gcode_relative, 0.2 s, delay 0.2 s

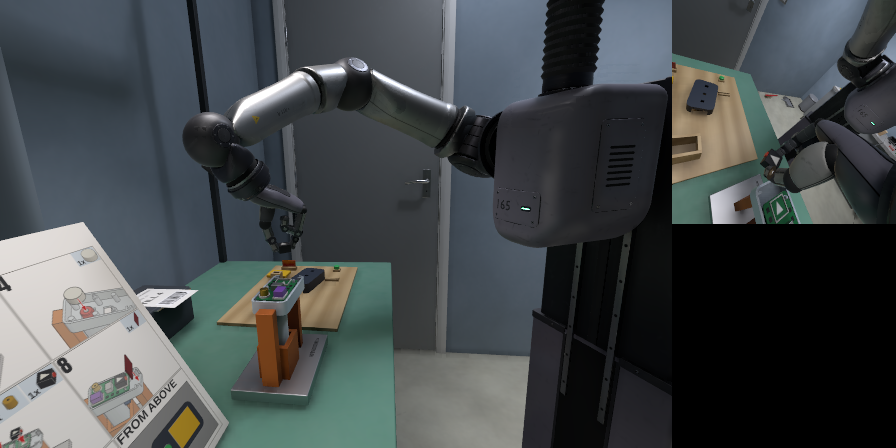R 465 -123 186, 2 -19 -98, -98 -21 2, 9, tips 13 24 104, 13 51 106, 6 38 52, -9 36 46. Base. Camera 499 407 329, -22 -95 -21, -97 23 -4

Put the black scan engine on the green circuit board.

G91 G1 X3.1 Y14.0 Z1.4 A-0.1 B0.0 C-8.3 S0.0
